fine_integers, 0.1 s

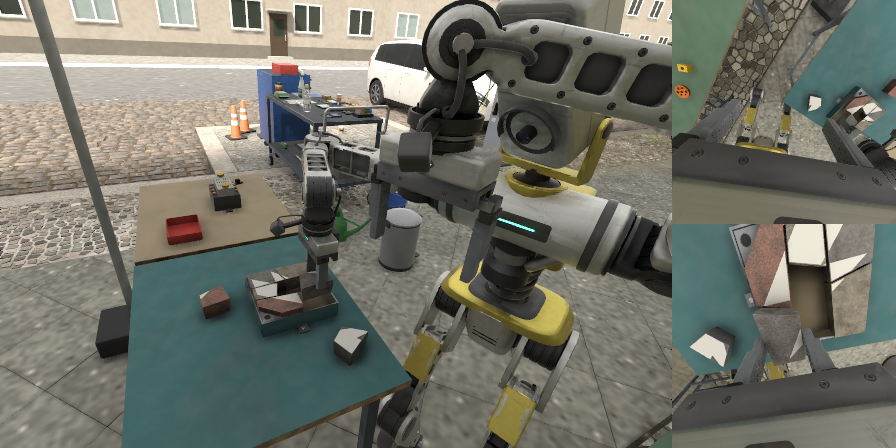R 278 -319 103, 0 -1 -100, -37 -93 1, 48. L 403 -26 373, 0 0 -100, 0 -100 0, 110. Base. Camera 721 123 582, -66 -58 -48, -68 73 5
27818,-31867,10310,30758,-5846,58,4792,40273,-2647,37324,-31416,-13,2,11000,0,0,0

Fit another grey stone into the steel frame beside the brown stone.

27563,-31126,10416,30652,-6649,13,3789,40262,-2639,37329,-31421,-13,-1,11000,-8,-2,0
